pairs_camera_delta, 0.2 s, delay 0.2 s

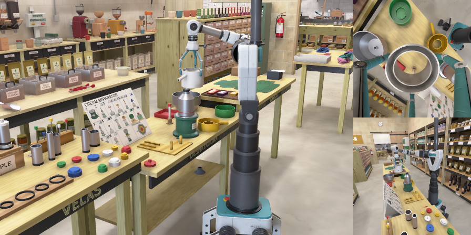R 101 -286 2474, 0 95 30, -30 29 -91, 132, tips 0 -72 199, 62 37 200, -62 36 199. Base. Camera 773, 0 -96 -29

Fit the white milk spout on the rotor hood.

position x=-18 y=-15 z=-114 rotation rx=-0.5 ry=-1.8 rz=-0.6 grip=-15 thumb thumb_x=+0 thumb_y=+18 thumb_z=+1 index index_x=-22 index_y=-14 index_z=+1 middle middle_x=+23 middle_y=-15 middle_z=+1 | base forward=+0 left=+0 turn_left=+0.0
